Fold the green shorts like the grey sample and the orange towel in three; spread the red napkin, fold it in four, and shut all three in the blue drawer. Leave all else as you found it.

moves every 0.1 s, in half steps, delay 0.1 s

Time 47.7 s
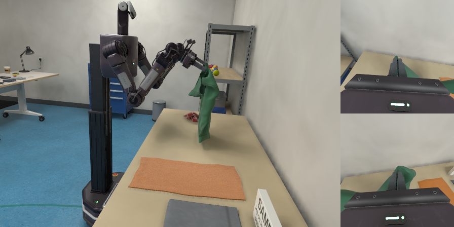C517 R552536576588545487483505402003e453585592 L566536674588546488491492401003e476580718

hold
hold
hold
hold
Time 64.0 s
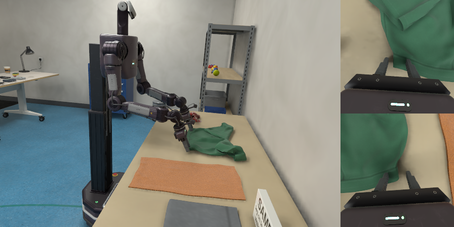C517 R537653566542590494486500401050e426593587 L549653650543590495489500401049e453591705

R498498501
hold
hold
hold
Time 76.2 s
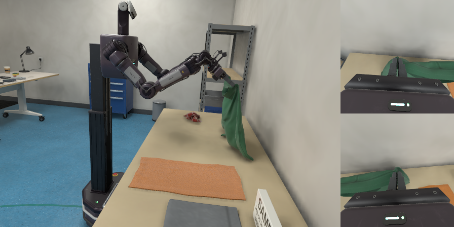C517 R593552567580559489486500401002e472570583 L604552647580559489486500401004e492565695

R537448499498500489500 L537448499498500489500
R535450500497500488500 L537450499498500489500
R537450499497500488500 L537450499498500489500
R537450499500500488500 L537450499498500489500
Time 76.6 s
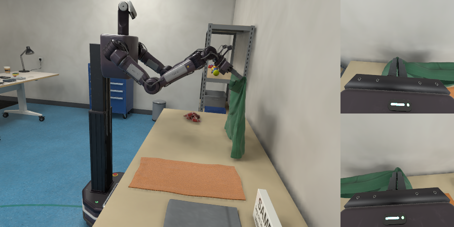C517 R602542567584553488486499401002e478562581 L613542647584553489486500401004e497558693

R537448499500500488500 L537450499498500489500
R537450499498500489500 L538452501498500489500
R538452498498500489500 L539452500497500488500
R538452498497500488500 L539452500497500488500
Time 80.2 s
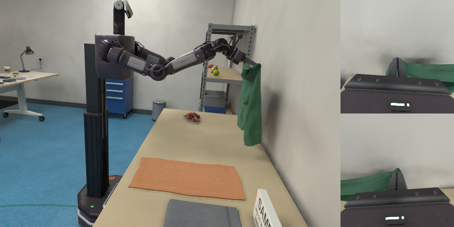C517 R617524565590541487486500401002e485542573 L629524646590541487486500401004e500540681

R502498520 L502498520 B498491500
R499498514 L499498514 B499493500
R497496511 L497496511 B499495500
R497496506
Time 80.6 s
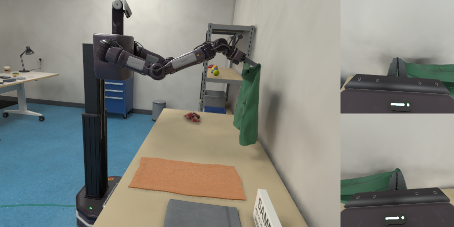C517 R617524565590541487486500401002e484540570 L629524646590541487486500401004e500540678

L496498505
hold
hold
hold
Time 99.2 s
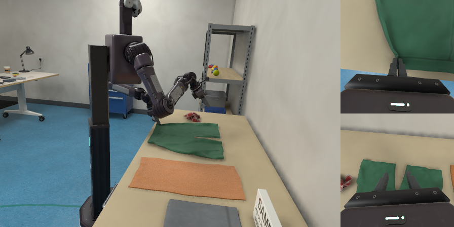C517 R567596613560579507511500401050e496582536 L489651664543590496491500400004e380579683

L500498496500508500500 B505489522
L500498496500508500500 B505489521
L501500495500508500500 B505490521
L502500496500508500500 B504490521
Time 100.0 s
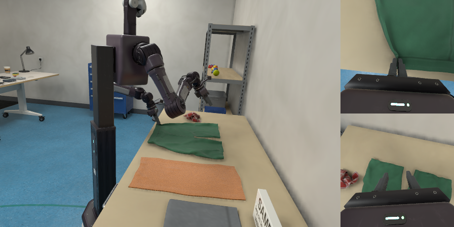C517 R572596624559579515523501403050e511582539 L489651664544590496490500400004e379580671

L501500497500506500500 B504492516
L501498495500506500500 B503493515
L501498497500506500500 B503493515
L498500497500506500500 B503493514
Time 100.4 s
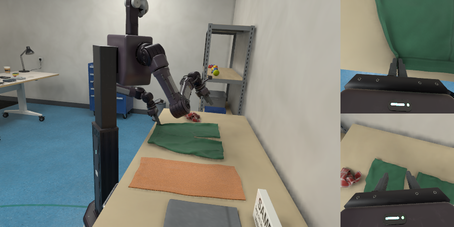C517 R574596629558579517528500404050e517582541 L489651664543590496491500400004e379580667

L501500497500506500500 B503494513
B502494511
L501498497500504500500 B502495510
B502495509
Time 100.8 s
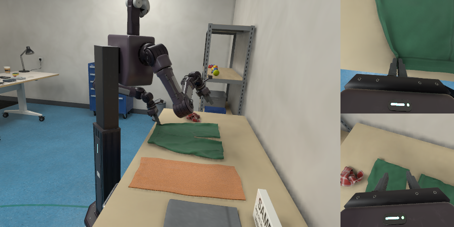C517 R575596633558579520532500405050e522582542 L489651664543590496491500400004e380581663

L499500498502504499500 B502496508
L499500498 B502496507
L501498497500502500500 B501497506
B501498505
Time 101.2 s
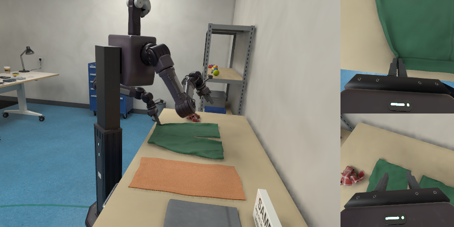C517 R575596635557579521534500406050e525582543 L489651664544590496491500400004e380580661

L498500497500502500500 B501498504
B501499503
hold
hold
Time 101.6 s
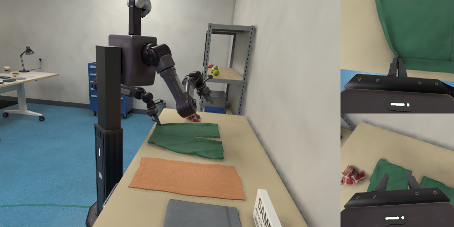C517 R576596636557579522535501406050e526582544 L489651664543590496491500400004e380581660

hold
L499498498
R499504498
R499512498e499514503 L499498498e502514499
R499518498e500524504 Le500524500
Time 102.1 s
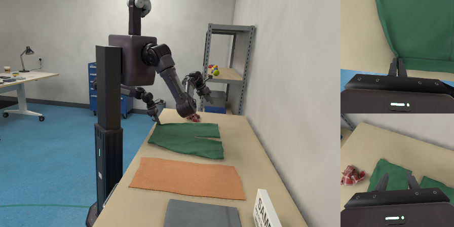C517 R575597636557579522535500406050e526582544 L489651664543590496491500400004e380581660

R499524498e502530503 L499498498e502530499
R499528498e499532503 Le503534498
R497532499e499536503 Le503538498
R497534499e499538503 Le505542497
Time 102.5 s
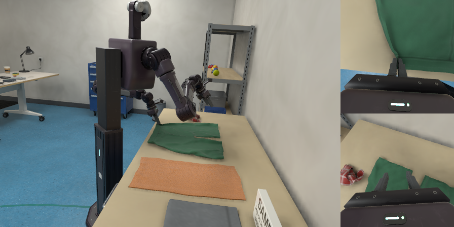C517 R576602636557579522535500406050e526588544 L489651664544590496491500400004e380587660

R499536498e499540503 Le510546497
R499538498e499542503 Le512548497
R499538498e499542503 Le515550498
R499536498e499538503 Le518550499
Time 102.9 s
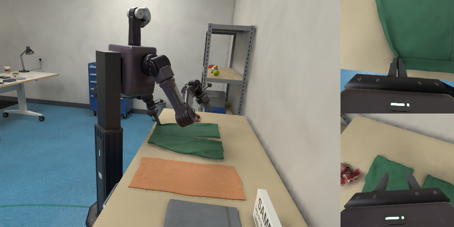C517 R575611636557579522535500406050e526597544 L489651664544590496491500400004e381596659

R499532498e499534503 Le521546499
R497526499e499530503 Le520540502
R497522499e499524503 Le518532503
R498516497e499518503 L499502498e515524505
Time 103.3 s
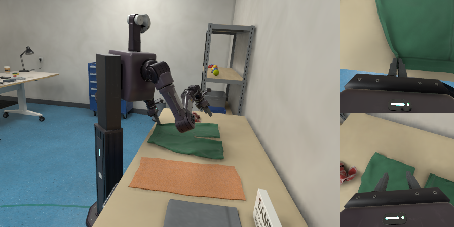C517 R575619637557579522535500406050e526605544 L489651664544590496491500400004e384606659

R499510498e498512501 Le510516506
hold
hold
R498500501
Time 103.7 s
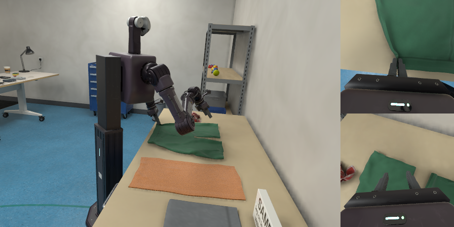C517 R575621637557579522535500406050e526607544 L489651664544590496491500400004e386609660

R508508521501506502500
R518518543499510503500
R524520553499512503500 L498500501
R522520554499512503500
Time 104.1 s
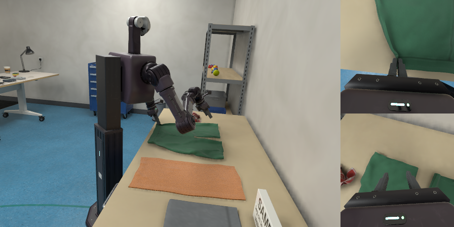C517 R578623641557580519531501405050e528607550 L489651664543590496491500400004e386609660

R520520551499512503500
R520520551499510503500
R521518552500510504500
R521518552500512504500
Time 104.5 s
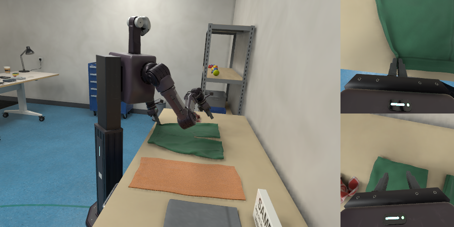C517 R583628653556582513522500403050e530605564 L489651665543590496491500400004e386609660

R520520551501512502500
R520520551501510502500
R522520550499512503500
R523518551499512503500
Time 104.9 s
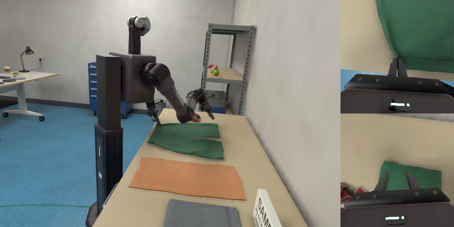C517 R588633666555583508513500401050e528602580 L489651665543590496491500400004e386609660

R523518551501512502500
R522518550502512503500
R522518550500512504500
R519518549499510503500
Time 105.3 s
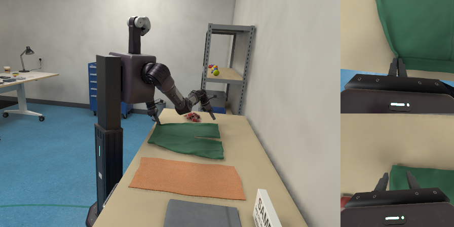C517 R594638677553584502503500400050e526593597 L489651665543590496491500400004e386609660

R510510529
hold
hold
hold
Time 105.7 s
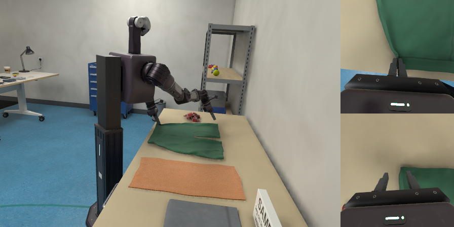C517 R596640685552585499499499400050e524582608 L489651665544590496491500400004e385609660

hold
hold
hold
R499496494
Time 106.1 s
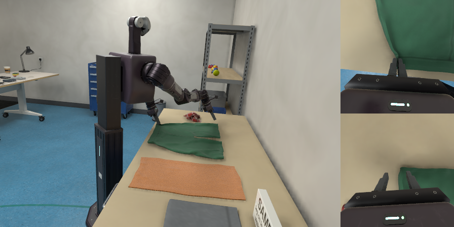C517 R597640685552585499499500400050e524583608 L489651665543590496491500400004e385609660

hold
hold
hold
R497516488500504500500
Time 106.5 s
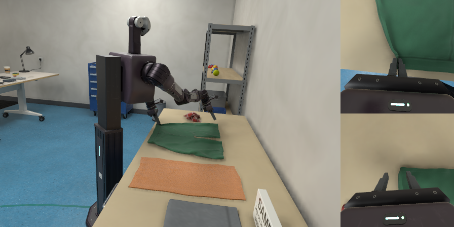C517 R597640684552585499499500400050e524583607 L489651665543590496491500400004e385609660

R496532481501506502500
R496534481501506502500
R496528486502506499500
R497524490
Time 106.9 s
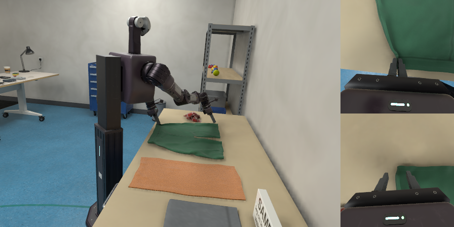C517 R596646682552586498495500400050e523584607 L489651665543590496491500400004e385609660

R497520495
R498514497
R500510496
R500504496
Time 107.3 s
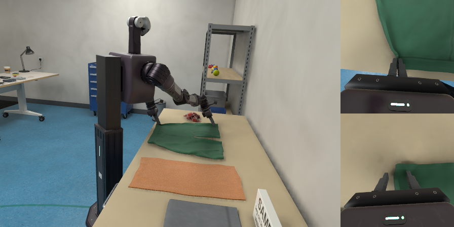C517 R596651681552585497494500400050e522583608 L489651665544590496491500400004e385609660

hold
hold
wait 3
R499496494
hold
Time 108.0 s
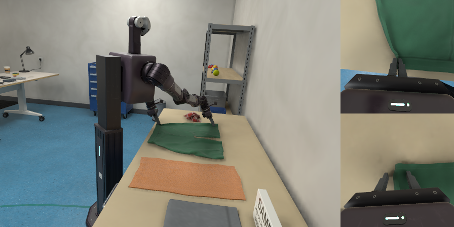C517 R596652681552585497494500400050e522583609 L489651665543590496491500400004e385609660

hold
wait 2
R500500496
R501502497
R501502497
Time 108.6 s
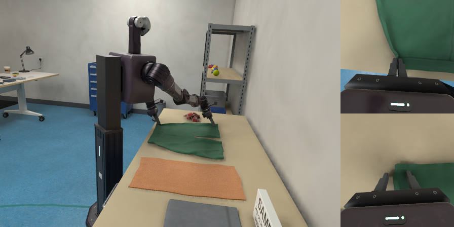C517 R596652681552585497494500400050e522583608 L489651665543590496491500400004e385609660

R500500496500500500487
hold
hold
hold
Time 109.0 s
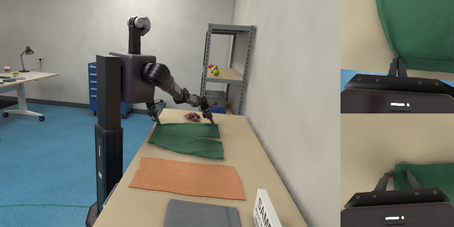C517 R596653681552585497494500400046e522582609 L489651665543590496491500400004e385609660

hold
R501500495
R501500495500500500488
hold
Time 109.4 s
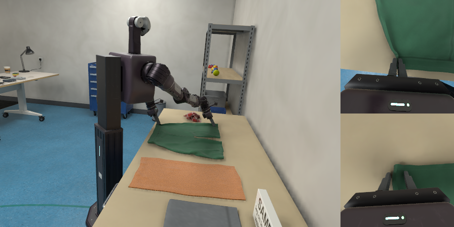C517 R597653681552585497494500400031e522582609 L489651665543590496491500400004e385609660

hold
R500500496
hold
hold
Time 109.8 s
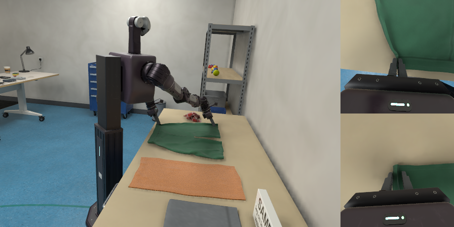C517 R597653681552585497494500400025e522581610 L489651665544590496491500400004e385609660

R500500496
hold
hold
hold
R500502496
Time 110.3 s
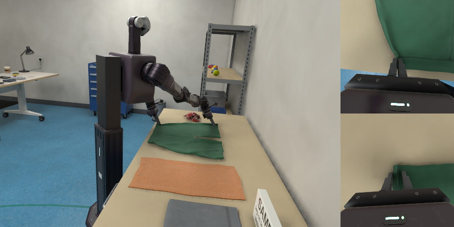C517 R597653681552585497494500400025e522580610 L489651665544590496491500400004e386609660

hold
R499500494
hold
hold
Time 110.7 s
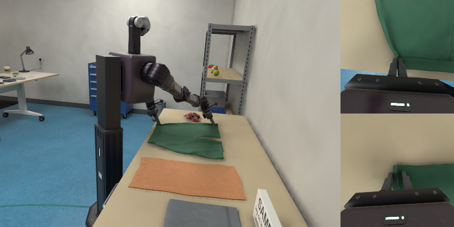C517 R597653681552585497494500400025e522580610 L489651665544590496491500400004e386609660

R499502494
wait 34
R499502494500500500490
R499502494500500500490
R499502494501500502490
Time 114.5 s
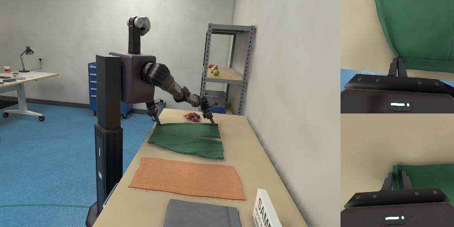C517 R597653681552585497494500400025e522580611 L489651665544590496491500400004e386609660

hold
R499504494502500499497
hold
hold
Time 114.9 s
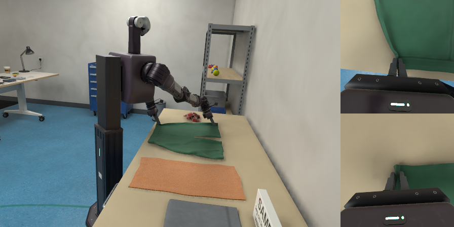C517 R597653681552585497494500400013e523580610 L489651665544590496491500400004e386609660

hold
R499502494501500502494
R499502494501500502494
R500502496500500500495
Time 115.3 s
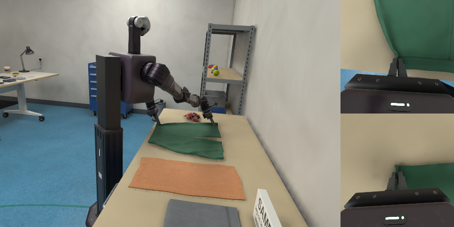C517 R597653681552585497494501400005e523581610 L489651665544590496491500400004e386609660

hold
hold
hold
hold
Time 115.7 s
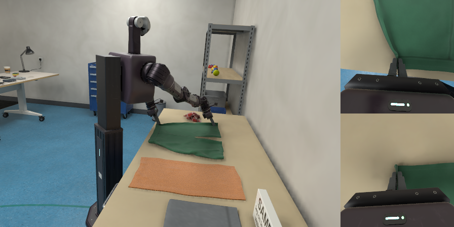C517 R597653681552585497494500400004e523580610 L489651665544590496491500400004e386609660

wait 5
R500500496
R499500494
Re506504494
R499496494
R499484491
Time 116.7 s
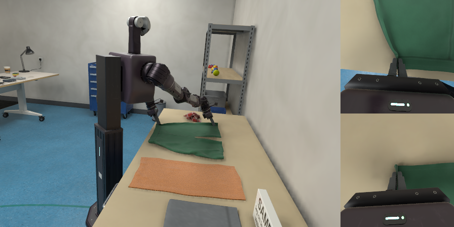C517 R597653681552585497494500400004e523581610 L489651665544590496491500400004e386609660

R498468489
R497452488
R496444486
R497462488
